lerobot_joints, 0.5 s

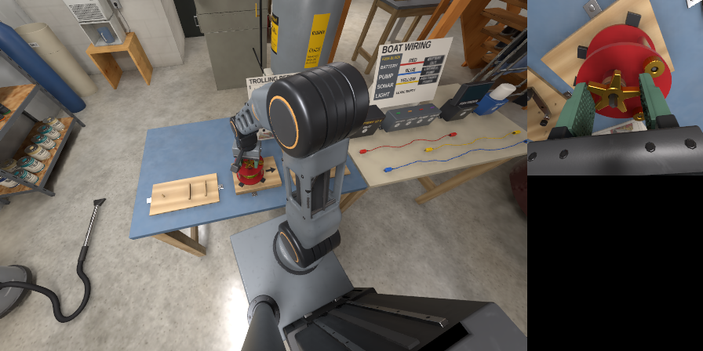R joints -7 11 126 0 43 37, 409 40 975, 0 0 -100, 51 86 0, 51. Torso joints 522. Base. Head -22 58. Camera 4 141 1536, 49 -20 -85, -37 -93 0
{"j1.pos": -6.6, "j2.pos": 11.3, "j3.pos": 126.1, "j4.pos": -0.2, "j5.pos": 42.6, "j6.pos": 37.2, "grip.pos": 55, "t1.pos": 522.5, "forward.pos": 0.0, "left.pos": 0.0, "turn_left.pos": 0.0, "pan.pos": -22.0, "tilt.pos": 58.0}

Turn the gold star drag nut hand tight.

{"j1.pos": -6.0, "j2.pos": 11.5, "j3.pos": 126.0, "j4.pos": 0.4, "j5.pos": 42.4, "j6.pos": 99.7, "grip.pos": 44, "t1.pos": 522.4, "forward.pos": 0.1, "left.pos": 0.0, "turn_left.pos": 0.0, "pan.pos": -21.9, "tilt.pos": 58.0}
